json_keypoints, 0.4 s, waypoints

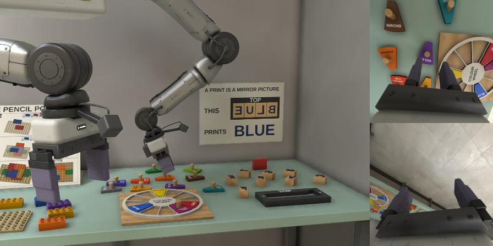R 550 -104 233, 2 6 -100, 45 -89 -5, 94. L 49 355 78, 19 34 -92, 88 -48 1, 40. Base. Camera 1134 -282 413, -83 54 -15, 54 84 -1
{"right": {"points": [548.0, -111.5, 353.1, 524.5, -53.3, 236.0, 576.3, -154.7, 230.8]}, "left": {"points": [25.3, 314.0, 188.6, 74.8, 340.1, 78.3, 22.5, 369.0, 77.8]}, "base": [0.0, 0.0, 0.000]}

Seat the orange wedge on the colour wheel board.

{"right": {"points": [547.8, -111.5, 353.1, 524.4, -53.4, 236.0, 576.2, -154.9, 230.8]}, "left": {"points": [-75.1, 354.1, 174.6, -28.9, 385.0, 64.1, -83.9, 408.5, 63.8]}}
